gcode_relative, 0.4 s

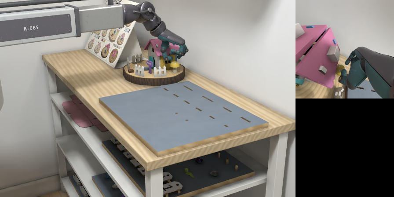R 792 25 80, 4 -2 -100, 95 -29 4, 1, tips 17 33 105, 18 64 104, 7 33 81, -8 30 74, -17 30 65. Base. Camera 16 -1266 505, 42 83 -36, 89 -46 -3

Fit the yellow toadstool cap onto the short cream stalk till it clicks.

G91 G1 X-2.4 Y0.7 Z82.2 A0.4 B1.2 C0.0 S24.1
M100 (thumb) 0.3 -3.9 0.4
M100 (index) 0.4 3.6 0.8
M100 (middle) -1.0 3.1 5.0
M100 (ring) -0.4 2.1 1.6
M100 (little) -0.2 0.6 2.0
